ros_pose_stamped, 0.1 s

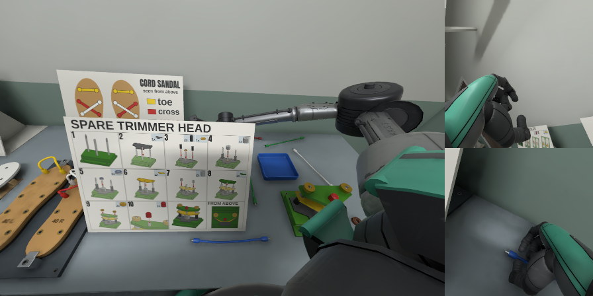R 565 -262 2, 12 21 -97, 86 -51 -1, 7, tips 17 31 106, 18 63 108, 6 43 74, -10 40 66, -22 39 59. L 476 232 586, 76 0 -66, -66 0 -76, 15, tips 17 -25 107, 17 -68 108, 7 -43 75, -10 -40 66, -21 -39 60. Base. Head -30 38. Camera 125 -44 459, 60 -40 -69, -50 -86 6
right_pose: {position: {x: 0.5650, y: -0.2621, z: 0.0018}, orientation: {x: -0.864, y: -0.489, z: -0.104, w: 0.062}}
right_gripper: {position: 0.0068}
right_thumb: {thumb_x: 0.0175, thumb_y: 0.0313, thumb_z: 0.1061}
right_index: {index_x: 0.0177, index_y: 0.0629, index_z: 0.1077}
right_middle: {middle_x: 0.0062, middle_y: 0.0432, middle_z: 0.0737}
right_ring: {ring_x: -0.0100, ring_y: 0.0399, ring_z: 0.0664}
right_little: {little_x: -0.0216, little_y: 0.0392, little_z: 0.0593}
left_pose: {position: {x: 0.4759, y: 0.2316, z: 0.5856}, orientation: {x: -0.644, y: 0.643, z: -0.293, w: 0.294}}
left_gripper: {position: 0.0152}
left_thumb: {thumb_x: 0.0171, thumb_y: -0.0255, thumb_z: 0.1066}
left_index: {index_x: 0.0172, index_y: -0.0681, index_z: 0.1077}
left_middle: {middle_x: 0.0065, middle_y: -0.0433, middle_z: 0.0745}
left_ring: {ring_x: -0.0099, ring_y: -0.0401, ring_z: 0.0661}
left_little: {little_x: -0.0214, little_y: -0.0395, little_z: 0.0595}
base: {forward: 0.0000, left: 0.0000, turn_left: 0.000}
head: {pan: -0.531, tilt: 0.669}

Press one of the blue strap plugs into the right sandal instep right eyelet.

right_pose: {position: {x: 0.5652, y: -0.2621, z: -0.0006}, orientation: {x: -0.864, y: -0.489, z: -0.104, w: 0.062}}
right_gripper: {position: 0.0073}
right_thumb: {thumb_x: 0.0175, thumb_y: 0.0305, thumb_z: 0.1067}
right_index: {index_x: 0.0173, index_y: 0.0632, index_z: 0.1078}
right_middle: {middle_x: 0.0062, middle_y: 0.0432, middle_z: 0.0739}
right_ring: {ring_x: -0.0101, ring_y: 0.0400, ring_z: 0.0666}
right_little: {little_x: -0.0214, little_y: 0.0392, little_z: 0.0593}
left_pose: {position: {x: 0.4758, y: 0.2316, z: 0.5856}, orientation: {x: -0.644, y: 0.643, z: -0.293, w: 0.294}}
left_gripper: {position: 0.0153}
left_thumb: {thumb_x: 0.0168, thumb_y: -0.0253, thumb_z: 0.1066}
left_index: {index_x: 0.0167, index_y: -0.0681, index_z: 0.1076}
left_middle: {middle_x: 0.0065, middle_y: -0.0433, middle_z: 0.0746}
left_ring: {ring_x: -0.0100, ring_y: -0.0403, ring_z: 0.0656}
left_little: {little_x: -0.0212, little_y: -0.0395, little_z: 0.0596}
